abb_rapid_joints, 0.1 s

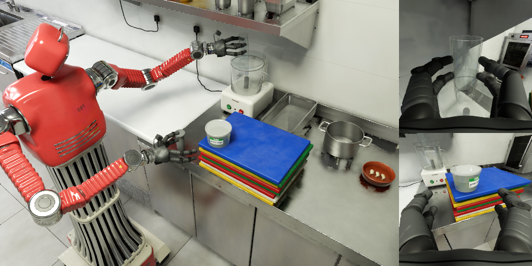R joints 68 13 -88 99 11 -18 146, 477 252 214, 32 93 -18, 94 -33 1, 122, tips 19 -70 146, 18 69 147, -18 69 147, -18 -69 147. L joints -22 52 64 99 -147 33 -73, 364 862 395, 74 67 4, 67 -74 0, 46, tips 18 31 146, 18 -31 146, -18 -31 146, -18 31 146. Torso joints 519. Camera 1183 -477 1117, -50 59 -64, 78 62 -4
T_ROB_R: MoveAbsJ [67.8,12.9,-88.2,99.2,11.4,-18.2,146.3], vmax, fine, tool0;
T_ROB_R: g_MoveTo 122.3;
T_ROB_R: Set_thumb [18.7,-69.6,146.2];
T_ROB_R: Set_index [18.4,68.7,146.5];
T_ROB_R: Set_middle [-18.4,69.4,146.7];
T_ROB_R: Set_ring [-18.4,-69.2,146.8];
T_ROB_L: MoveAbsJ [-21.7,51.6,63.9,98.9,-146.5,33.3,-73.4], vmax, fine, tool0;
T_ROB_L: g_MoveTo 45.9;
T_ROB_L: Set_thumb [18.5,31.0,146.0];
T_ROB_L: Set_index [18.4,-30.8,146.0];
T_ROB_L: Set_middle [-18.4,-31.0,146.1];
T_ROB_L: Set_ring [-18.4,31.0,146.1];
Set_torso [518.6];

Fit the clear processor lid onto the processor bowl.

T_ROB_R: MoveAbsJ [67.8,13.0,-88.2,99.3,11.3,-18.2,146.3], vmax, fine, tool0;
T_ROB_R: g_MoveTo 122.4;
T_ROB_R: Set_thumb [18.3,-69.0,146.3];
T_ROB_R: Set_index [18.4,69.6,146.7];
T_ROB_R: Set_middle [-18.4,68.8,146.6];
T_ROB_R: Set_ring [-18.4,-68.9,146.0];
T_ROB_L: MoveAbsJ [-22.2,50.7,64.6,100.3,-146.4,33.7,-73.6], vmax, fine, tool0;
T_ROB_L: g_MoveTo 30.9;
T_ROB_L: Set_thumb [18.5,6.7,137.6];
T_ROB_L: Set_index [18.4,4.7,132.4];
T_ROB_L: Set_middle [-18.4,4.5,132.5];
T_ROB_L: Set_ring [-18.4,-4.4,132.6];
